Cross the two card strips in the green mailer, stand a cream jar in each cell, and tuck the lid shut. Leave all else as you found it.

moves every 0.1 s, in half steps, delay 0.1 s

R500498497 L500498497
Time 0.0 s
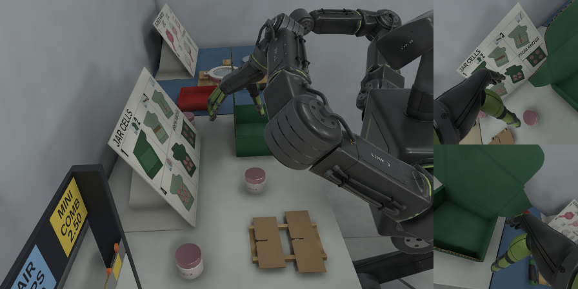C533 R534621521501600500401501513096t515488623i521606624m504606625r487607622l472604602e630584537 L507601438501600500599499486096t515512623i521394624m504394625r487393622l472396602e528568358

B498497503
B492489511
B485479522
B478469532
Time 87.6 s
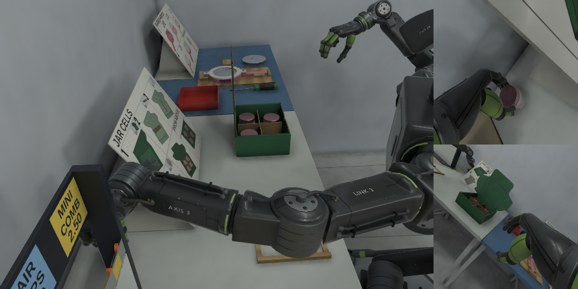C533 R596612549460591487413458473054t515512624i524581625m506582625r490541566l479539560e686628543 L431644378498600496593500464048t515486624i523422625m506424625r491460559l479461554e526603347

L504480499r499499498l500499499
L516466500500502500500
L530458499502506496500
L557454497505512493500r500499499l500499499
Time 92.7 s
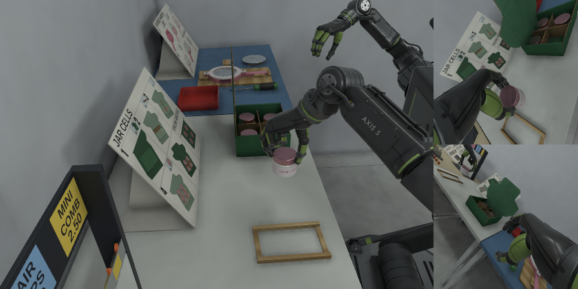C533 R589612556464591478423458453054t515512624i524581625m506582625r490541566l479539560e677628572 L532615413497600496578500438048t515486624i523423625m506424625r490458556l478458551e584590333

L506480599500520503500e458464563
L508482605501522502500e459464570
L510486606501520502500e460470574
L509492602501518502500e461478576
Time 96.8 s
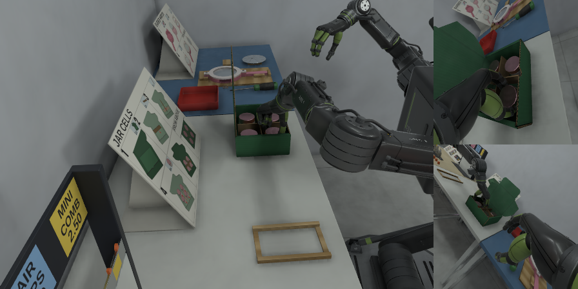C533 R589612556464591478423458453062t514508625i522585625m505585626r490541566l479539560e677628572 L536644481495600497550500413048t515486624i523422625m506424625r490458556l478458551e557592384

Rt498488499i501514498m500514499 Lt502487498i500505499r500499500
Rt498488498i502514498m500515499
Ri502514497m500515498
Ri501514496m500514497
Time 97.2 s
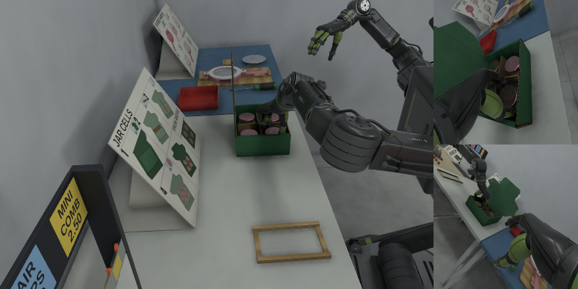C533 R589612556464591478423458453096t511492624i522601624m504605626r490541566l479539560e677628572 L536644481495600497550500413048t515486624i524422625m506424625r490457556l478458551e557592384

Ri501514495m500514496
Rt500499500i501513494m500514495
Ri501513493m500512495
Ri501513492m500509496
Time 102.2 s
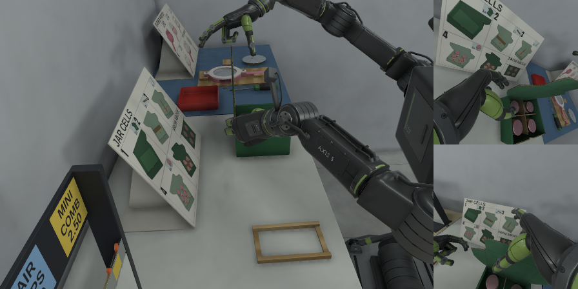C533 R506578486486581443402482500096t511488623i525637604m504637616r490541566l479539560e597579547 L513610445506537592594467507055t515488624i524419625m506418626r490460566l478461560e574598339

hold
Lt497514500i497490500m498487500
Lt497512501i497487499m498486500
Lt497511501i498486499m499486500
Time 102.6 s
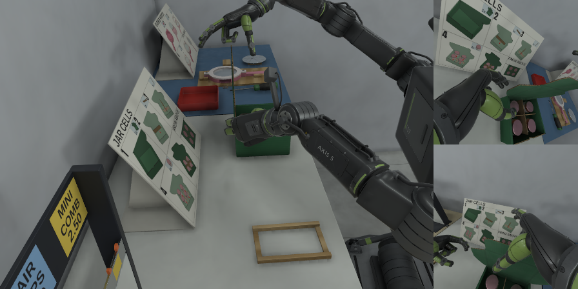C533 R506578486486581443402482500096t511488623i525637604m504637616r490541566l479539560e597579547 L513610446506537592594467507066t514494625i523414625m505412626r490460566l478461560e574598339

Lt498511499i501486498m500486499
R503498500 Lt498512498i501486497m500486498
Li501486496m500486498
Li501486496m500486497
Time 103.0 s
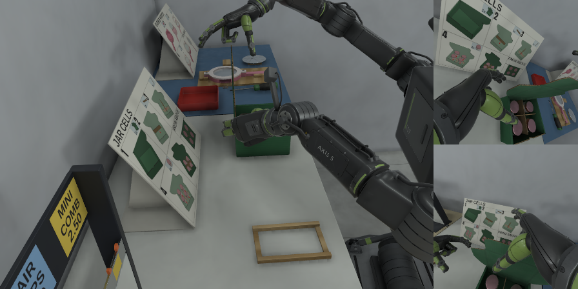C533 R506578486486581443402482500096t511488623i525637604m504637616r490541566l479539560e597579547 L513610446506537592594467507096t511509624i523396623m505394625r490460566l478461560e574598339

Li501487495m500486496
Li501487494m500486495
Li501487493m500489496
R503498500 Li501488492m500493497
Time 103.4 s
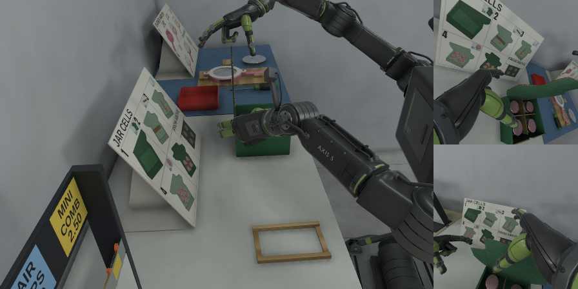C533 R506578486486581443402482500096t511488623i525637604m504637616r490541566l479539560e597579547 L513610446506537592594467507096t510512623i524379616m504377620r490460566l478461560e574598339

Li501491493m500495499
Li501493494m500496499
R504504499 Li501492493m500496499
R506510498 Lm500496499
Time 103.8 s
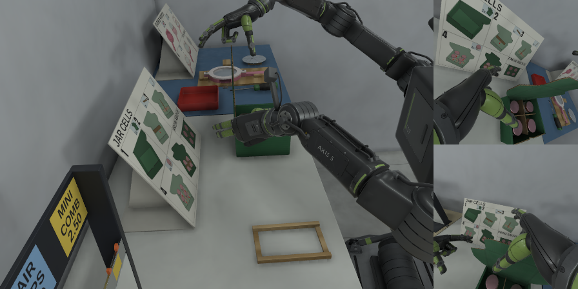C533 R506579486486581443402482500096t511488623i525637604m504637616r490541566l479539560e597579547 L513610446506537592594467507096t510512623i525367608m504370618r490460566l478461560e574598339

R507516499500502500500i500500501e506500508 Lm500496499
R509520498 Lm500496498
R514518499
R520514499 Lm500498499
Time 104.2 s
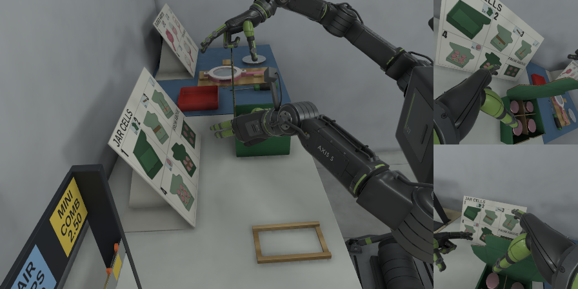C533 R507583486485581443402482500096t511488623i526637604m504637616r490541566l479539560e598579549 L513610446506537592594467507096t510512623i525363604m504365616r490460566l478461560e574598339

R531510500
R540510501
R544512500500500500500i500500499
R546512499
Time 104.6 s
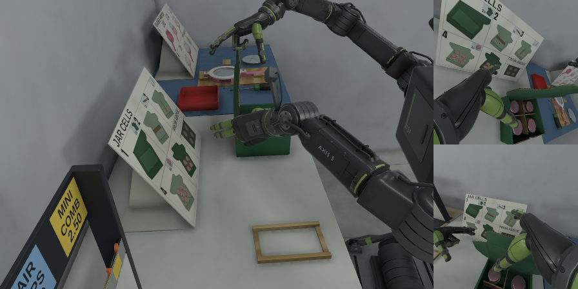C533 R514584486484581443402481501096t511488623i525637604m504637616r490541566l479539560e602580554 L513609446506537593594467507096t510512623i525363604m504363615r490460566l478461560e574598339

R546514499e530502524
R546514499499498498500e532502523
R544514500
R540514498498500501500
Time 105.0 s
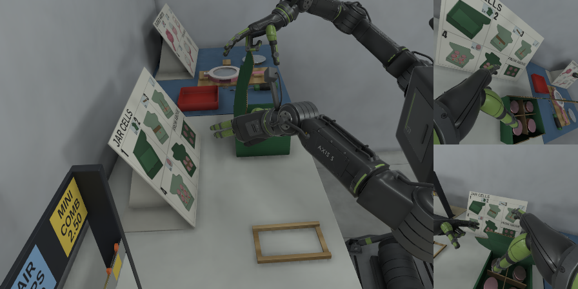C533 R524586486484581444402481500096t511488623i525637604m504637616r490541566l479539560e609581559 L513610446506537592594467507096t510512623i525363604m504363615r490460566l478461560e574598339

R533516499498500504500
R523516499498500507500
R507518499498500510500
R492520499499498511500
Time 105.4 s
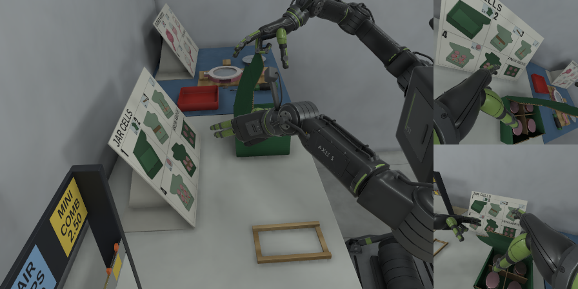C533 R529589486479580444403475501096t511488623i526637604m504637616r490541566l479539560e615583563 L513609446506537592594467507096t510512623i525363604m504363615r490460566l478461560e574599339

R476524499498498510500
R466530500498500510500
R467540498496500511500
R476550499496498511500
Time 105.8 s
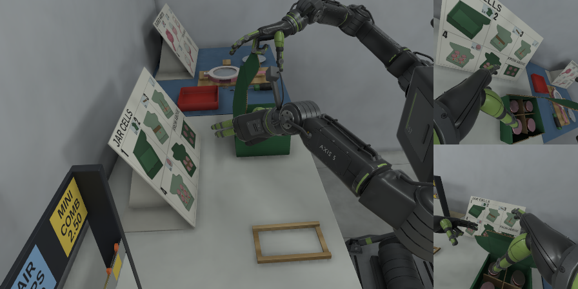C533 R525590486470578445407464500096t511488623i526637603m504637616r490541566l480539559e615585564 L514609446506537592594468507096t510512623i525363604m504363615r490460566l478461560e574598339

R492550499496498517500
R506546501497500521500
R510546500496500524500i500500501
R504548499497498528500
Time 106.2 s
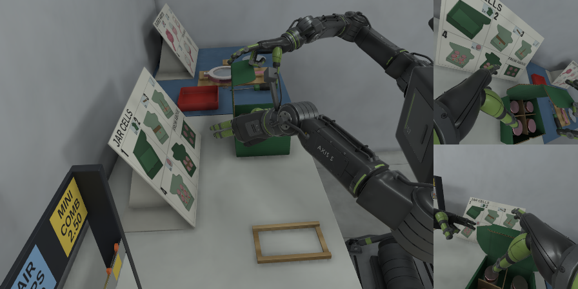C533 R524599486459573444413451500096t511488623i526637603m504637616r490541566l479539559e616591567 L513610446506537592594467507096t511512623i525363604m504363615r490460566l478461560e574599339

R498546501497498531500
R497538500497498531500
R503518500498500523500e503546510
R513496500499500511500e509508505
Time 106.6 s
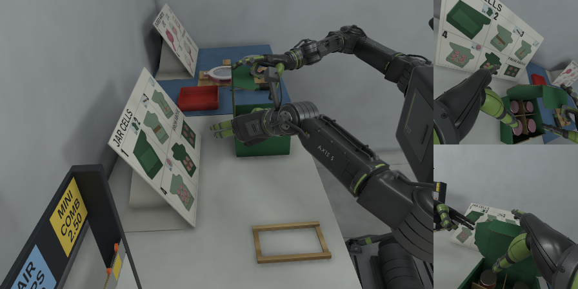C533 R523608486445561443425433500096t511488623i525637604m504637616r490541566l479539560e617604571 L513610446506538592594467507096t511512623i525363604m504363615r490460566l478461560e574599339

R518470500499500493500e514468501
R520454502498500476500
R515442506499500467500i500500499
R510442515499500467500
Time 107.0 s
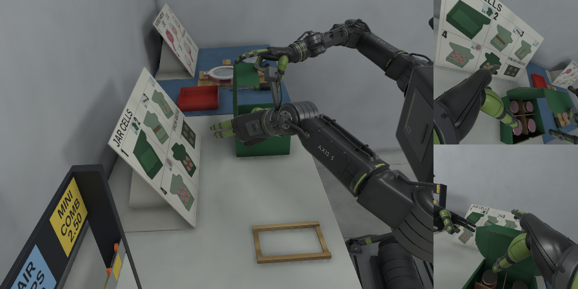C533 R527601486450566443420440501096t511488623i525637604m504637616r490541566l479539560e619598571 L513609446506537592594467507096t511512623i525363604m504363615r490460566l478461560e574598339

R507444533496502470500 L498500507
R505454550493506472500 L494500515
R503466573488514476500 L490502526
R501478592485518479500 L488502533
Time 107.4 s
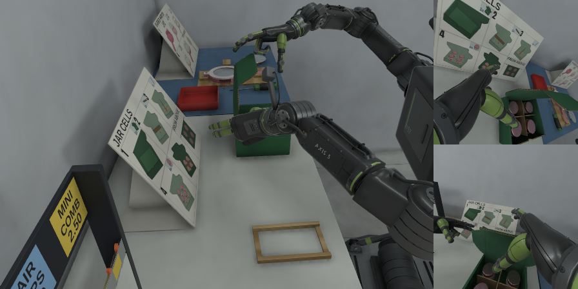C533 R528591495464573442409460506096t511488623i525637604m504637616r490541566l479539560e623588569 L512610448506537593594467507096t511512623i525362604m504363615r490460566l478461560e573598340

R497484603485522481500e533512515 L486504537
R496490602483522483500e527510511 L485504535
R490500586482516481500e514512507 L487502529
R482512566479508478500e497512503 L492502519
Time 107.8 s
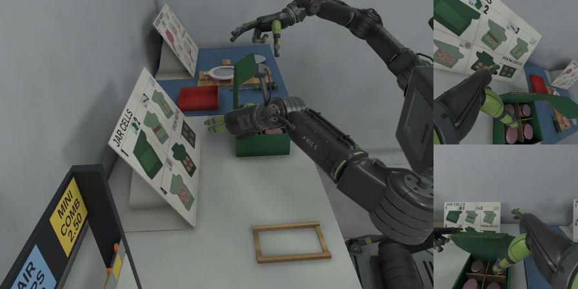C533 R527588517465570438406475525096t511488623i525637604m504637616r490541566l479539560e629591572 L508611456507538592594467507096t511512623i525362604m504363615r490460566l478461560e568598347

R472526541477500478500e479508497 L496500508501498502500
R465538521475494476500
R463546512475490476500
R462546510475490476500
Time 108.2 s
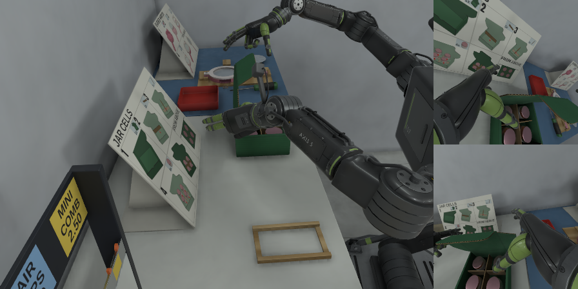C533 R521595525479563426403497526096t511488623i526637604m504637616r490541566l479539560e625593572 L507611458506537593594468507096t511512623i525362604m504363615r490460566l478461560e567597349

R462546510475490476500
R462546510474490478500
R464546509474490478500
R466544510477490478500
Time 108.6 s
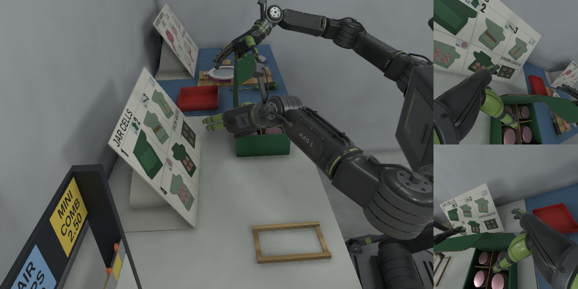C533 R513605528495549413403519516096t511488623i526637604m504637616r490541566l479539560e614597568 L507611458506537593594468507096t511512623i525362604m504363615r490460566l478461560e567597349

R474532506482492481500
R481522502487494487500
R493510501493498495500
hold
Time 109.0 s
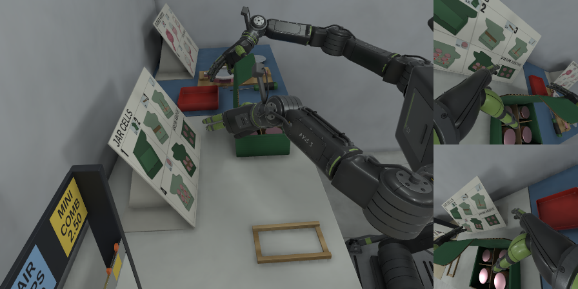C533 R507612529506538408406532507096t511488623i525637604m504637616r490541566l479539560e602601562 L507611458506537593594468507096t511512623i525362604m504363615r490460566l478461560e567597349

R504498499500500500500
R502498499 L502498499
hold
hold
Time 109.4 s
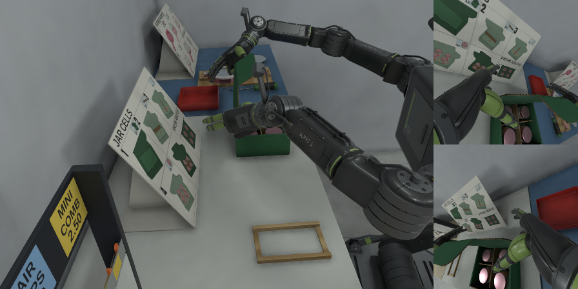C533 R507612529506538408406533507096t511488623i526637604m504637616r490541566l479539560e602602561 L507611458506537593594468507096t511512623i525362604m504363615r490460566l478461560e567597349

hold
hold
R503496497 L503498497
R502496496 L502498496
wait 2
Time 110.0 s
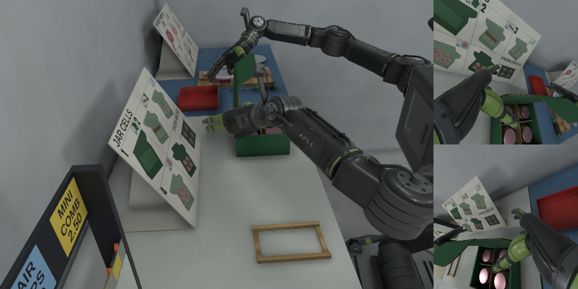C533 R507611529506538408406533507096t511488623i526637604m504637616r490541566l479539560e602602561 L507611458506537593594468507096t511512623i525362604m504363615r490460566l478461560e567597349

hold
R504498492 L504498505
R503498485 L505496509e496488511
R503498479e500514503 L507496518500502500500
R502500475e500514503 L506496523
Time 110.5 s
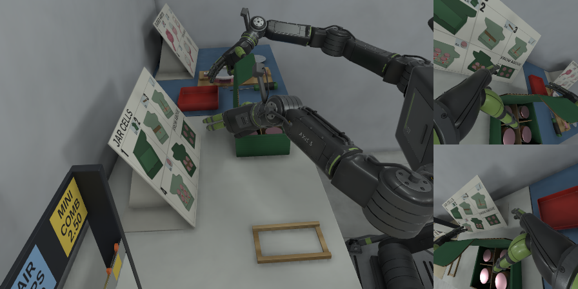C533 R507612527506538408406533507096t511488623i526637604m504637616r490541566l479539560e602602562 L508611459506537593594468507096t511512623i525362604m504363615r490460566l478461560e567596350

R505502475 L508498522
R509500477 L513498515
R517500483 L520500509
R524500488 L528500506
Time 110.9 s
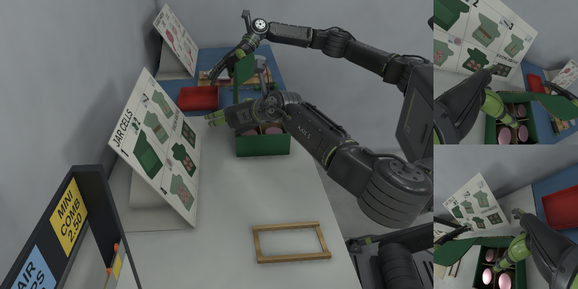C533 R508612522506538408406533507096t511488623i526637604m504637616r490541566l479539560e603604563 L509611463506537593594467507096t511512623i525362604m504363615r490460566l478461560e565595353

R530500486 L533500509
R533500483 L533500515
R531496475 L532496523502502499500
R529492466499498498500 L531492534502502496500
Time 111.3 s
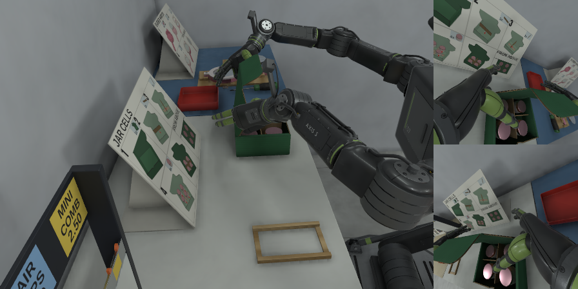C533 R514613522505538408406532508096t511488623i526637604m504637616r490541565l479539560e609605567 L514612464506538592594468508096t511512623i525362604m504363615r491460566l478461560e566594351

R527490457499498496500 L529490541502502496500
R524490454499498496500 L527490542
R524492454 L527492542502504499500e490486532
R526494456497496500500e511490504 L527496540501504502500
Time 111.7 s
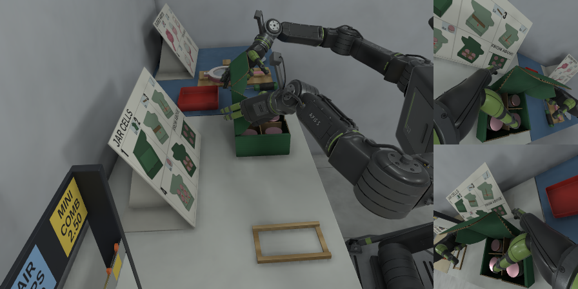C533 R519612514507538408406535507096t511488623i526637604m504637616r490541566l479539560e613604569 L520611472507537592594465507096t511512623i525362604m504363615r491460566l478461560e564593356

R529500460498494507500e516496507 L531504531502504509500
R531508469500496516500e527512514 L533512522502504519500m500501501
R536520481501498523500m500499500 L539522512500504526500i500501501m500504503
R539526491500498528500m500497501 L542528507501502530500m500506504
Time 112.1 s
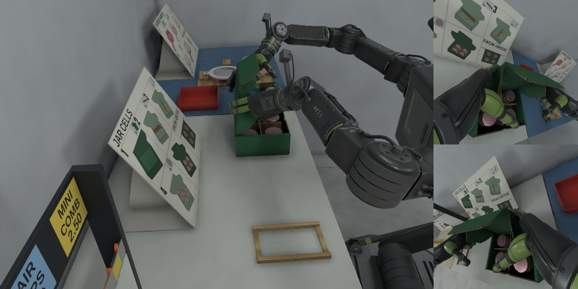C533 R525613507507537407405530505096t511488623i525637604m504638615r490541566l479539560e617604571 L526612478507537592596472504096t511512623i525362603m504362614r490460566l478461560e563592360

R540530495500498531500 L542534504503502532500i500502502m499508505
R537534498500498531500m499496502 L540536501503504532500i500502502m498508505
R534536500499496530500m498497502 L537538498500504528500m498508505e491564495
R531534503499496527500m498498502 L532534495501504523500i500500499m497506504e495562497
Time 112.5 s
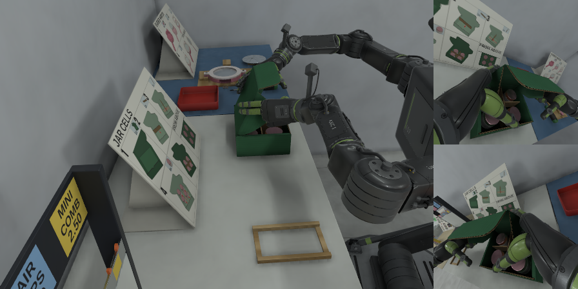C533 R533619506499538408400507504096t511488623i525637604m505636616r490541566l479539560e628611576 L534619479499538593600495503096t511512623i525364605m505365616r490460566l478461560e561601359

R522526505500496518500m498500502 L523526494501506514500i500499499m496503503
R515516506500496510500 L515516493501506507500m496499500
R507506502501496504500m499502500 L509508495500504503500i500499499m496495498
R504500499m499502498 Lm498494496
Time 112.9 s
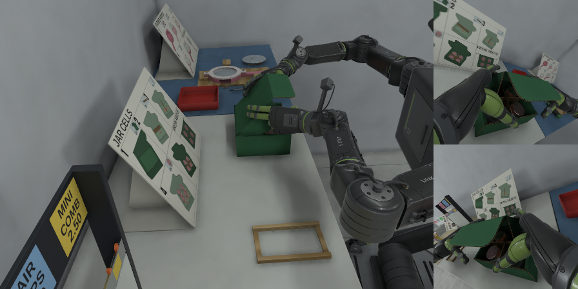C533 R537625508496537407400492501096t511488623i526637604m504636617r490541566l479539560e635616577 L538624478496537593600508500096t511512623i526363604m503366618r490460566l478461560e561610358

Rm500502497 Lm500494495
Rm500504495 L500502497m502495495
Rm501502497 Lm505497496
Rm501499501 Lm506501499
